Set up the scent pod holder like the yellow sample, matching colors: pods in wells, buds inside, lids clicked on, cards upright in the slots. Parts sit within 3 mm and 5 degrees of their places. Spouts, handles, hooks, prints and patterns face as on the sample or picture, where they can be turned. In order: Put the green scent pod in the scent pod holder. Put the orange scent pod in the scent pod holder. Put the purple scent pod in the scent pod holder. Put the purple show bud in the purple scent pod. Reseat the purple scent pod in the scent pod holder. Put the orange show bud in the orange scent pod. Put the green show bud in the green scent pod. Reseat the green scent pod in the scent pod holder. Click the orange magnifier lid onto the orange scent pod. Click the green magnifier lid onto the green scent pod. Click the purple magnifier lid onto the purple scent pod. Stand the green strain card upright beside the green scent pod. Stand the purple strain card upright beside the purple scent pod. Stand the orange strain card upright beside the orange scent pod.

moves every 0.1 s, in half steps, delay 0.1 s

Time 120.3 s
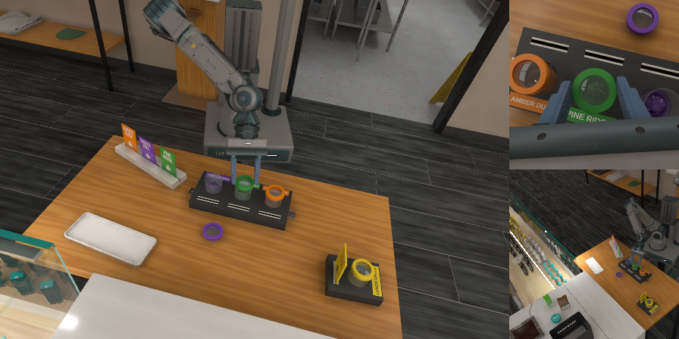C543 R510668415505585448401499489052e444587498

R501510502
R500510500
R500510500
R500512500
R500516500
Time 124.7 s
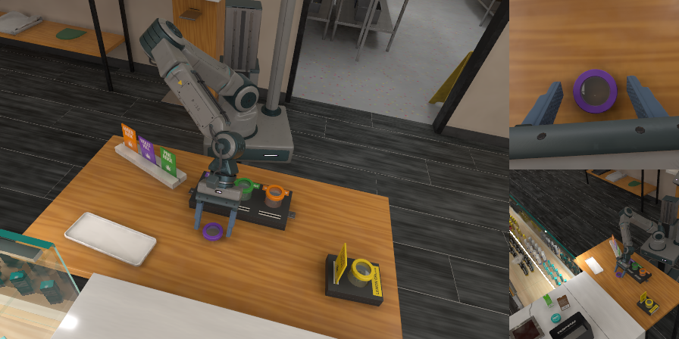C543 R490684383489584447402499519076e446598476

R500500500
R500500500500500500460
R500500500500500500460
R500500500500500500460
R500500500500500500490
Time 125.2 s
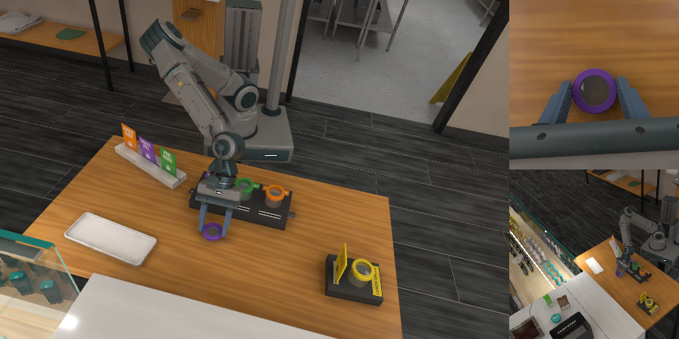C543 R490684383489584447402499519052e446598475

R500500500500500500490
R500500500500500500490
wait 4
R500490500e495502503
R501478502
R498462515500498500500
R497450534500496500500
R496444561502494499500e492462570
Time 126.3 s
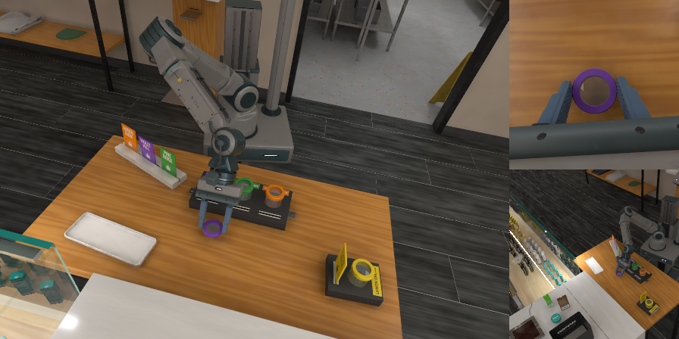C543 R490678385490584447402499518052e445594481

R495444582502492499500e488462588
R492452595502490501500e486466601
R492464602504490501500e482478604
R493476597504490499500e478492597
R493488589504492499500e475502583
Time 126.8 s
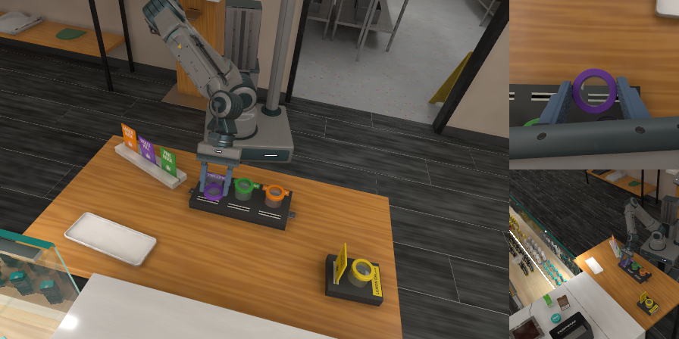C543 R488667406493585448401499511052e442587502

R496506561502494499500
R498518532502496499500
R499518513
R499510504
R500504500
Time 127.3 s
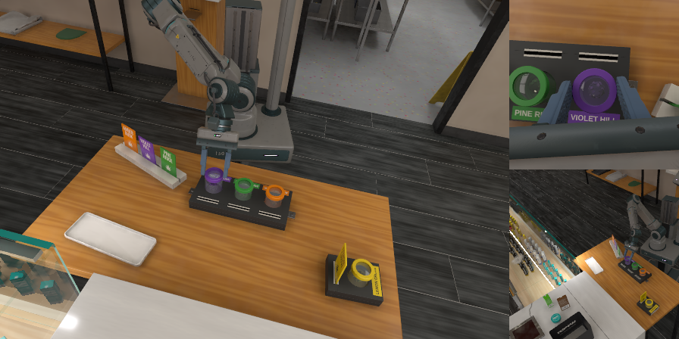C543 R487668420496586449400499506052e438588515

hold
hold
hold
R500502500
R500504500
R500506500
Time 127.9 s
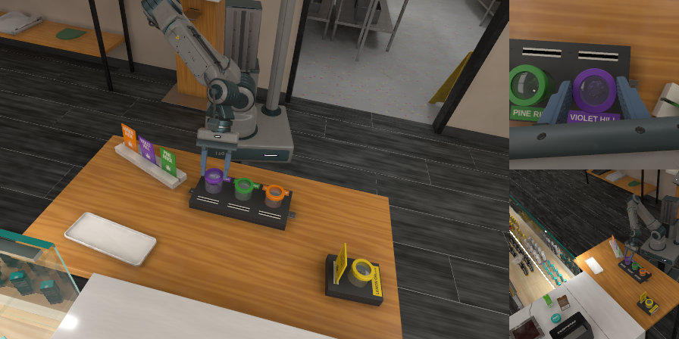C543 R487668420496586449400499506052e438588514

R500508500
R500510500
R500512500
R500512500
R500512500
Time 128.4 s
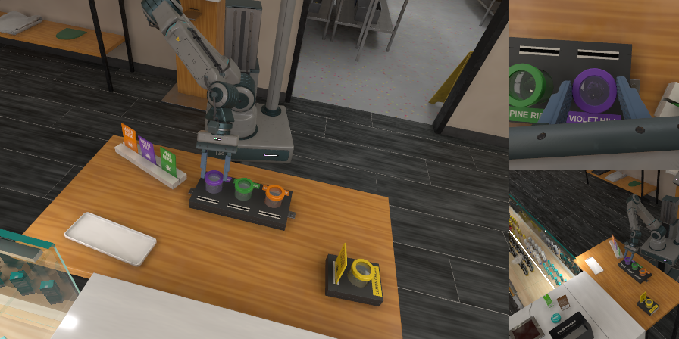C543 R487670419496586449400499506052e439588513

R500516500
R500520500
hold
hold
R498510501
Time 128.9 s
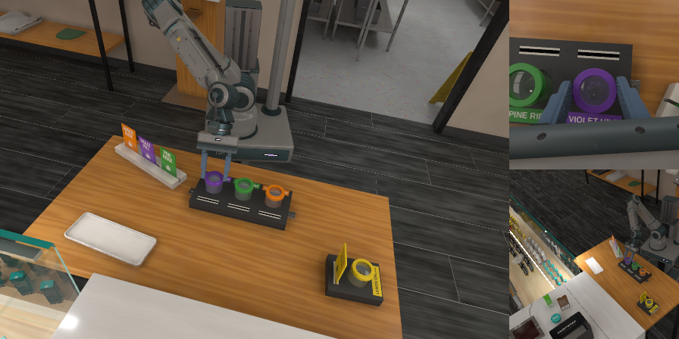C543 R488671419496585447400499506052e439587513

R498502501504500501516
hold
R500500500
hold
hold
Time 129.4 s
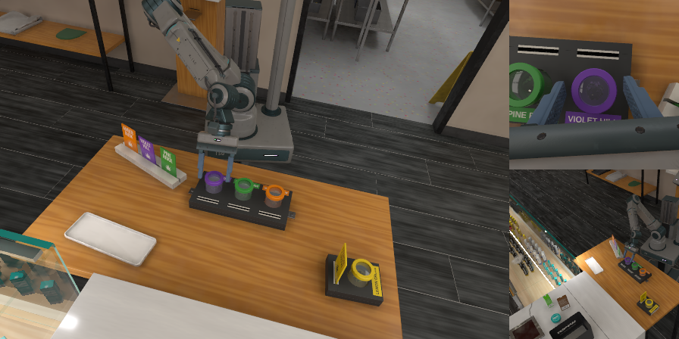C543 R487671420495586449400498506068e439587513

R500490500
R497478503500502500500
R480468511500510500500
R463462522498518499500
R443458536496528499500
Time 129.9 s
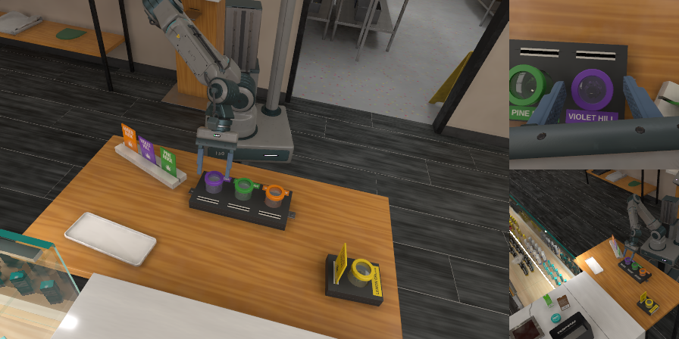C543 R486667421494586449400498509068e439587516

R431460545496534501500
R426466549496536501500
R424470549496538501504
R426476549496538501500
R433484545497534503500
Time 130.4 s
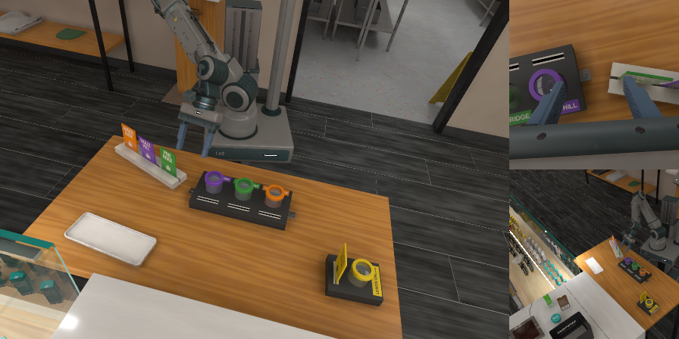C543 R468657432478584450408499539070e440587537

R447494535497526503500
R461502525499518502500
R479508514500510500500
R489510507500506500500
hold
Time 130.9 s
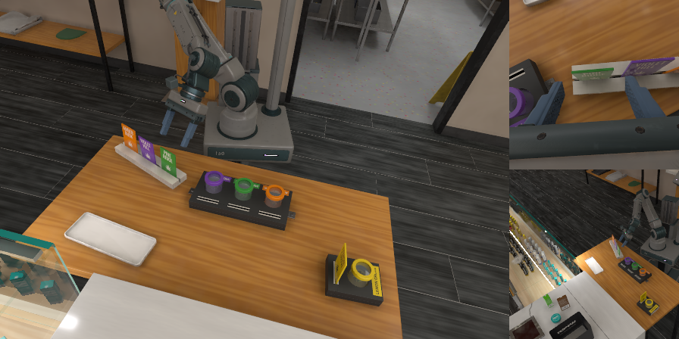C543 R455655441467582454418499558072e442588547

hold
hold
R495504491
R493508483499498502500
R489516476497498503500
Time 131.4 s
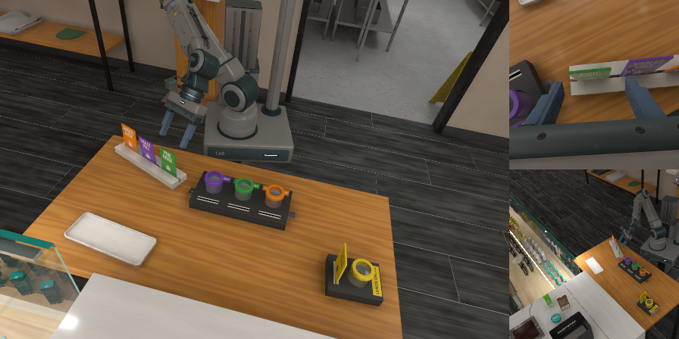C543 R454656440466582454419499558072e442588546

R489524476497498503500
R493532481496498501500
R495536489
R497528495e506494484
R499520496
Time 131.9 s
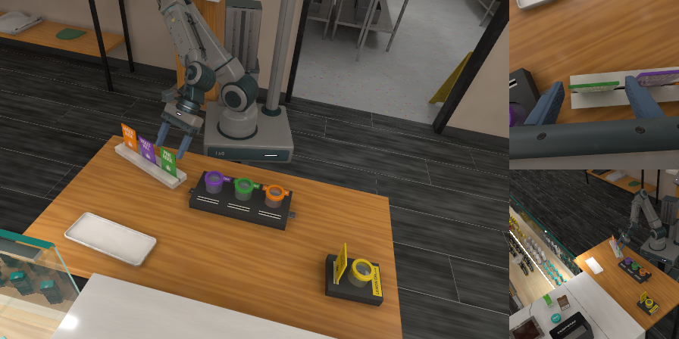C543 R452663435466580451418499557072e442586540

R502510499
R500504500
hold
hold
R500500500499500502484
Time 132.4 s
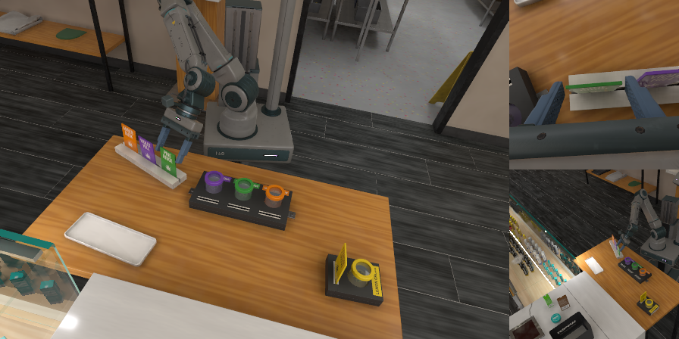C543 R452666435466580451418500557072e442585539

hold
R500500500500500500500
hold
hold
hold
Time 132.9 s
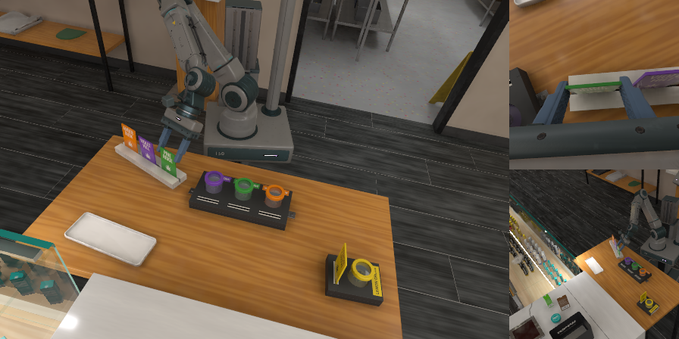C543 R452666435465580451418499557059e443585539

R501490502
R501478502
R504460499500498500500
R512446493
R536438480502492499500
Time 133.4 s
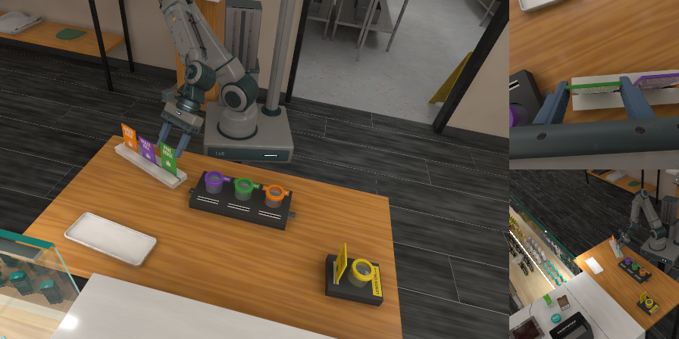C543 R453658434466580451417499556059e443586542

R562440463502486499500
R578452452504484499500
R585464448503484497500
R589476447501482498500
R589484447502480499500
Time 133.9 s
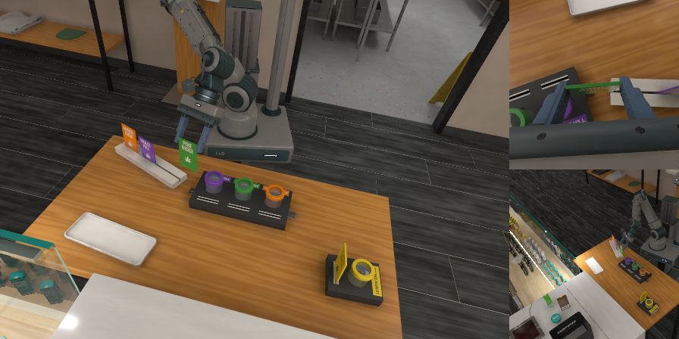C543 R471647424473582449411499546059e446582531

R591492445502480499500e542474431
R593500444503482497500
R591510447503482497500
R587520448502482499500
R575534455502484499500
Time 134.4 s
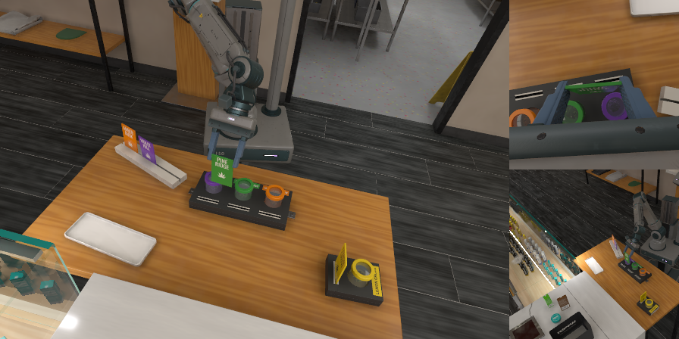C543 R495647409483584448404499530059e457575512

R561546465502486499500
R534544479
R514536492499496498500
R502522499
R498512501500500500500
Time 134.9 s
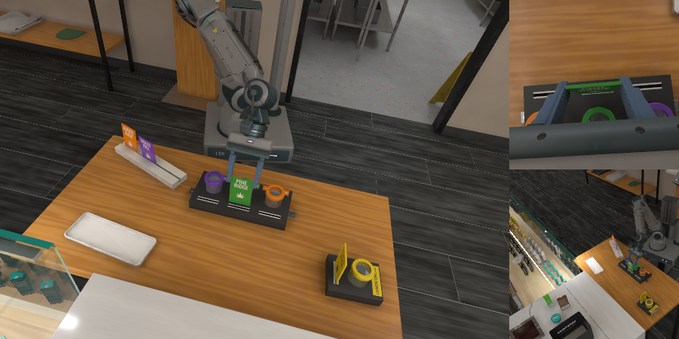C543 R507657402488584447402499521059e465574499

hold
hold
hold
R500502500498500501500
R500506500496500501500
R500510500494500502500
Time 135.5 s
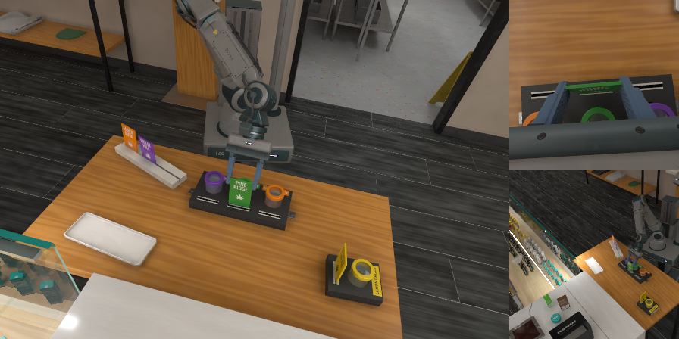C543 R506658402487584447402499521059e465574498

R498510499
R500510500
R500512500
R500512500
R500510500
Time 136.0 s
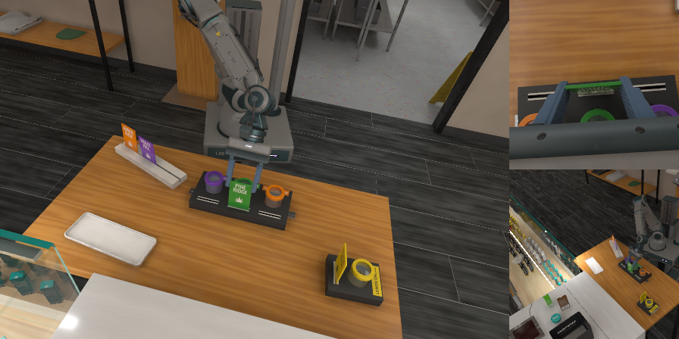C543 R506661402487582445402499521059e467574498

R500510500
R500512500
R500512500
R500510500
R498512501
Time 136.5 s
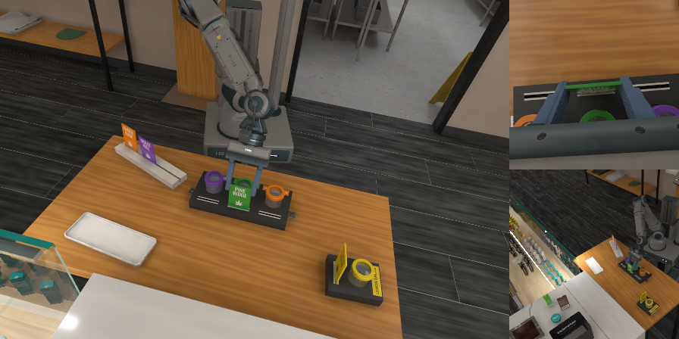C543 R506664402487582445402499521059e467574496

R500500500
hold
hold
hold
hold
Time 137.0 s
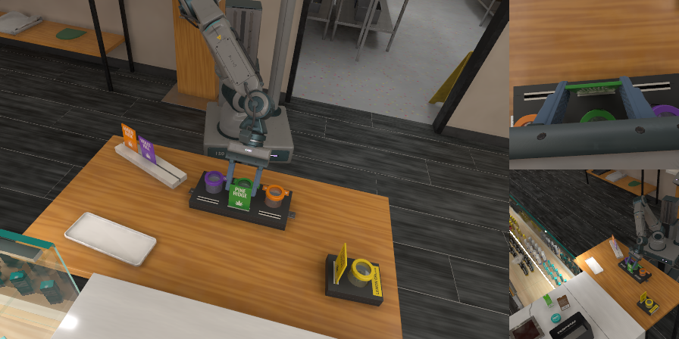C543 R506664402487582445402499521059e468574496

hold
R498500501500498500500
R498500501500494500500
hold
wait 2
R502502499500498500513
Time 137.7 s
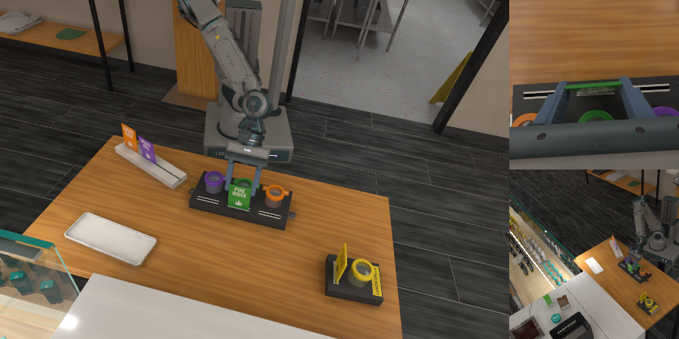C543 R506664402488582444402499519059e467574497

hold
hold
hold
R500492500
R500484500
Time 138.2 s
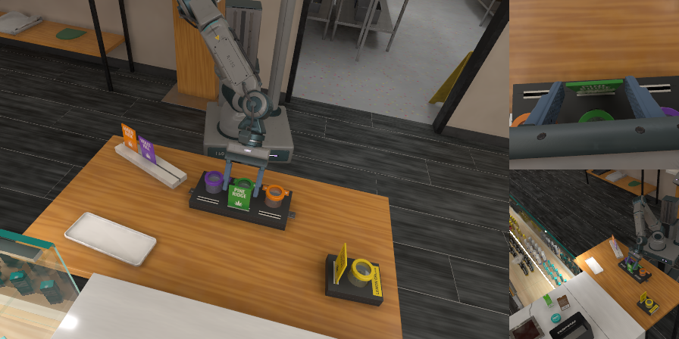C543 R506665402488582444402499519072e467574497

R497468503
R489450507500502500500
R474434517500506500500
R453428533500508500500e458504561
R432434547500512500500e442514571
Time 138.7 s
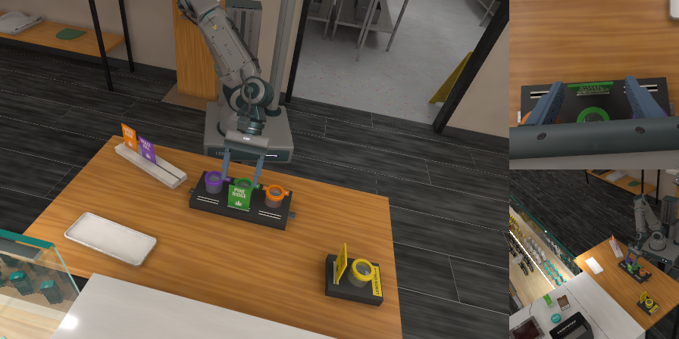C543 R504654404487582444402499520072e465573504

R416452556500514500500e440522576
R411470561502516499500e443528580
R407482564502516499500e445532581
R406492565500516500500
R406502565500516500500
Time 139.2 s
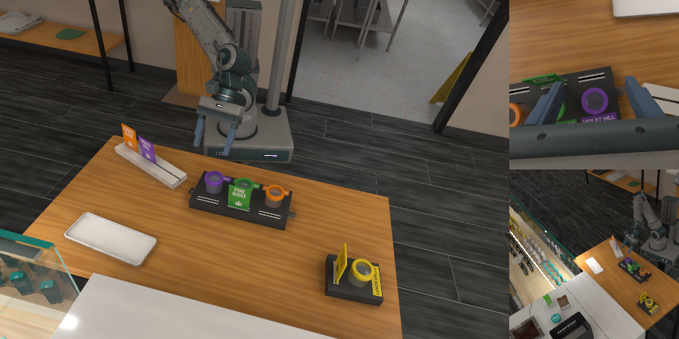C543 R482642419481582447405499532072e449579525

R404510565500516500500
R406514565501516502500
R407518564501516502500e482538581
R409524564500516500500e488538580
R411530561500516500500e491540575
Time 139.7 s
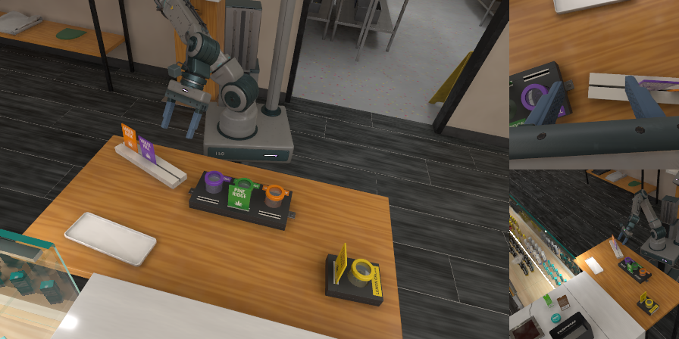C543 R457644436473582449411499546072e439591547

R416536558500516500500
R432538547502512499500
R453534533500508500500
R472528520501506502500
R488520509
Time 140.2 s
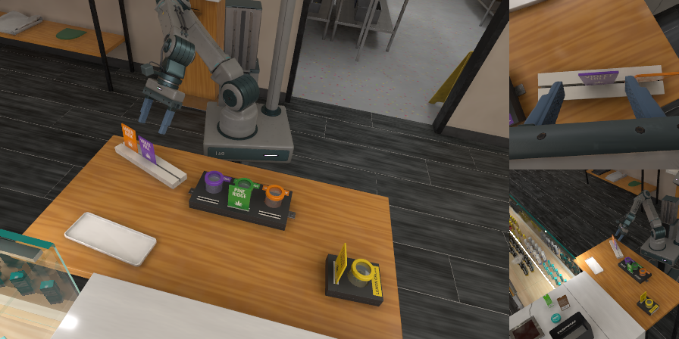C543 R437653450468582453417500556072e437601563

R497512503
R498506501
hold
hold
hold
R498502492502500499500
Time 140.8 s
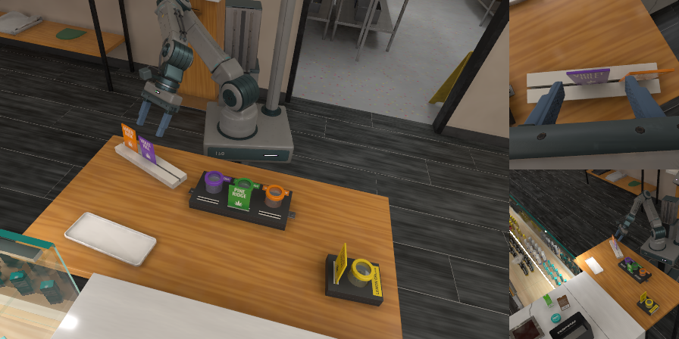C543 R436656451467582453418499557072e437602564

R495506483
R494516477503500497500
R492526477503500497500
R493534481
R496536486502500499500
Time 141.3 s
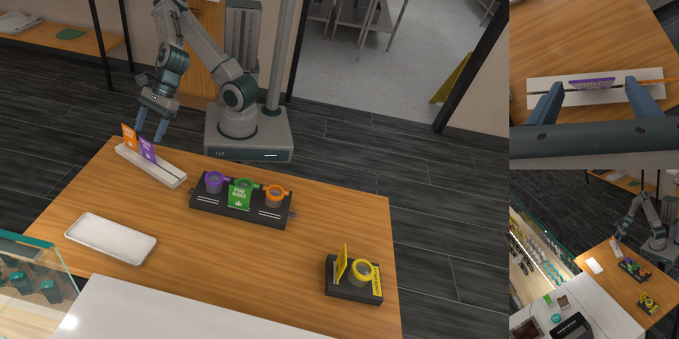C543 R434660447468584455418499557072e435600559

R498528494
R499518498
R501510502
hold
hold
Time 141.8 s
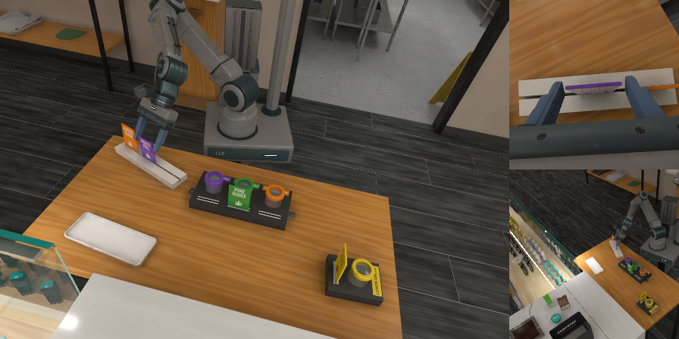C543 R434666445468584456418499557072e433600555

R500500500499500498484
hold
R500500500500500500500
hold
hold
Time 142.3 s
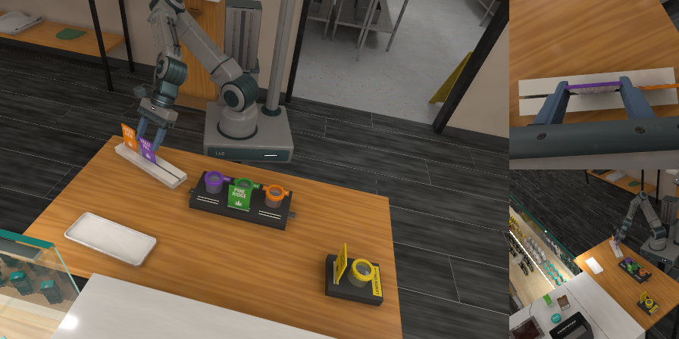C543 R434666446469584456418500557059e433601556

hold
R499490498
R499478498
R505462495500498500500
R515450488500496500500
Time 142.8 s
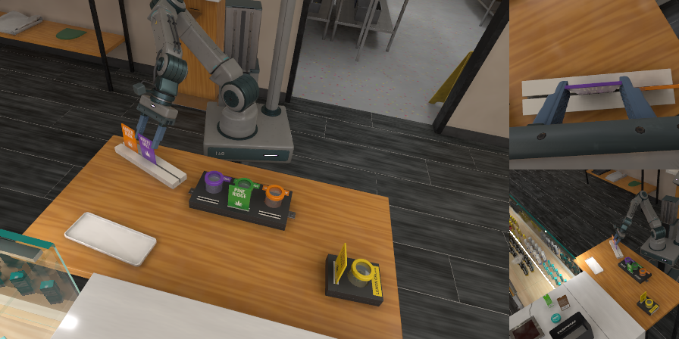C543 R434663445469584456418499557059e433600556

R538448471500492500500
R562452454500486500500
R576460442500484500500
R580470441500482500500
R581478439500482500500
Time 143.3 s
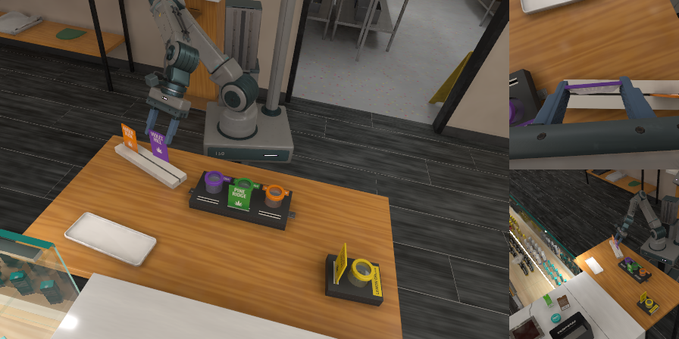C543 R448651435474584453412499548059e435595547

R581482439500482500500
R583488438500482500500
R583494438498482501500
R583504438498482501500
R581512439500482500500
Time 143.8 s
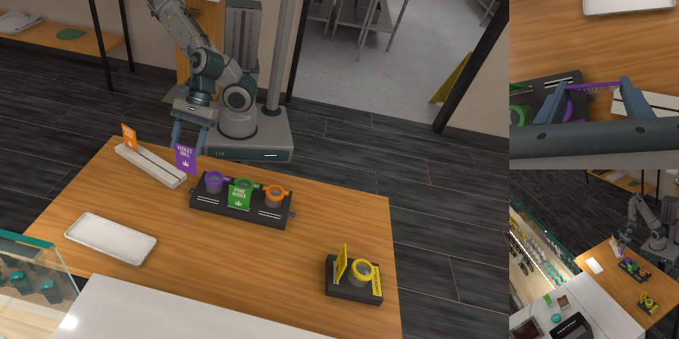C543 R470648418481584449405499532059e438587527

R571526448500484500500
R555540458500488500500
R533542477
R514534490498496499500
R502520499
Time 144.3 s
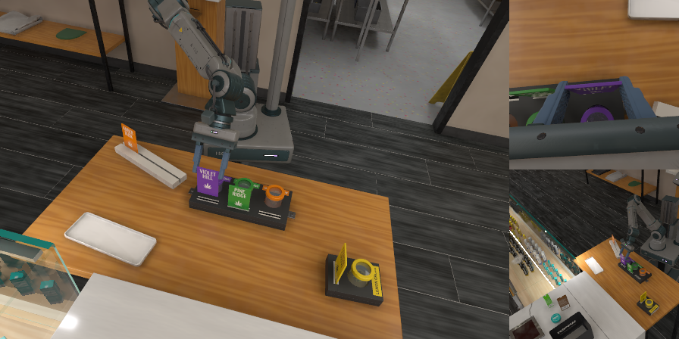C543 R485656407487584448403498522059e444584508

R498510501500500500500
hold
hold
hold
R500500500
R500502500498500501500
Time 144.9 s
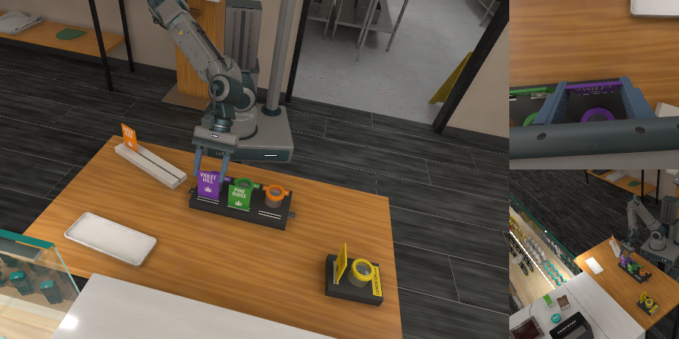C543 R484658407487584448402499522059e444584508

R500504500496500501500
R500506500496500501500
R500506500496500501500
R498506499
R498508501
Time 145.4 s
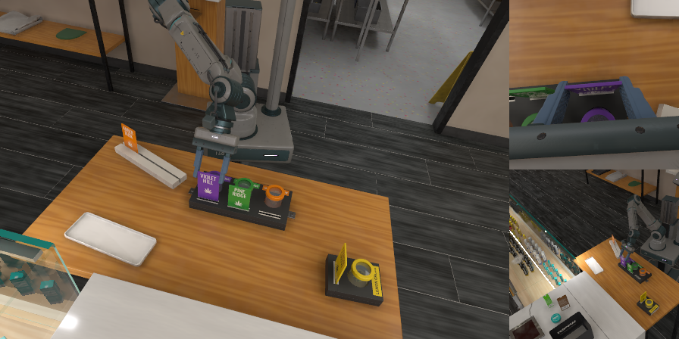C543 R485660407487583445402499522059e445583508

R500512500
R500512500
R500512500
R500510500
R500510500
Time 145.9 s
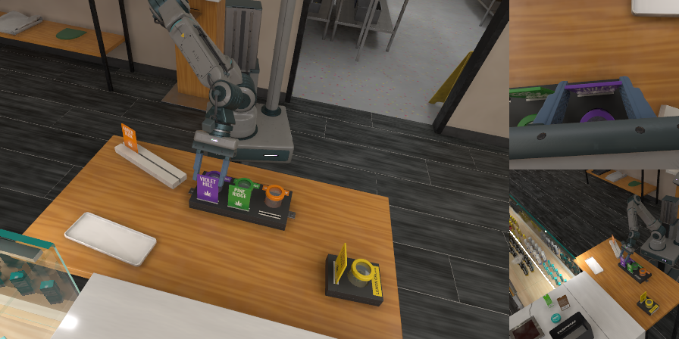C543 R484662407486582445402499522059e445583507

R500510500
R500512500
R500512500
R500500500
hold
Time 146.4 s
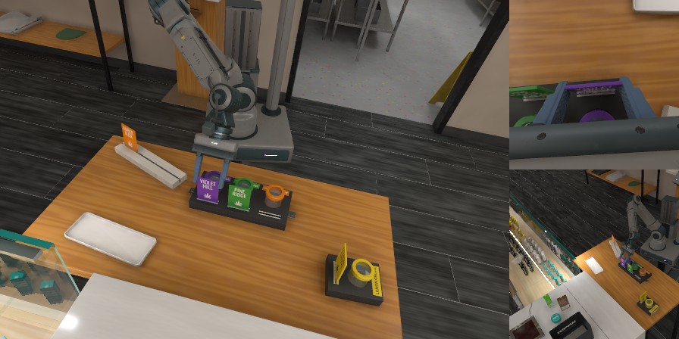C543 R484664407487582444402499522059e445583506

hold
hold
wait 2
R500500500500496500500
R500500500500494500500
hold
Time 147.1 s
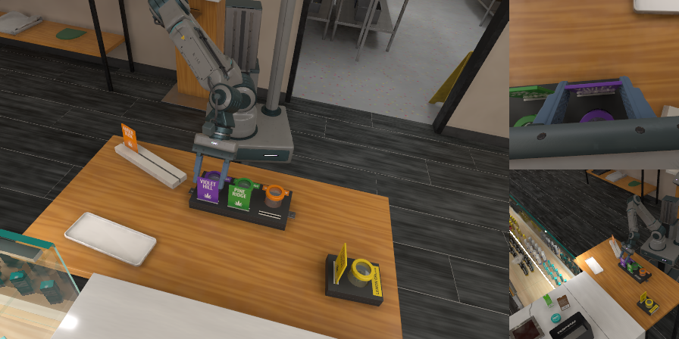C543 R484664407487582445402499521059e445584506

R500500500500498500500
hold
hold
R500500500500498500513
hold
hold
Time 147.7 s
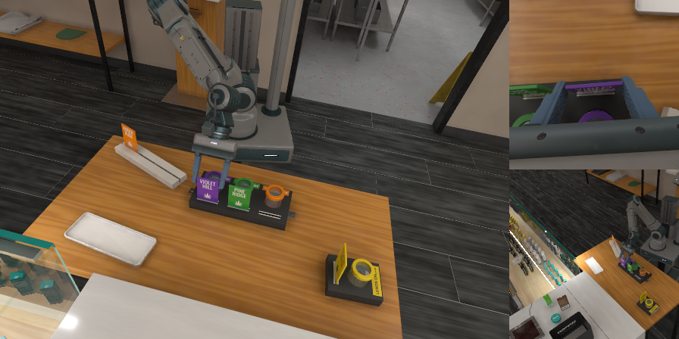C543 R484664407488582445402499519072e444584507

hold
R502496499
R500484500
R497466503
R492448508500502500500
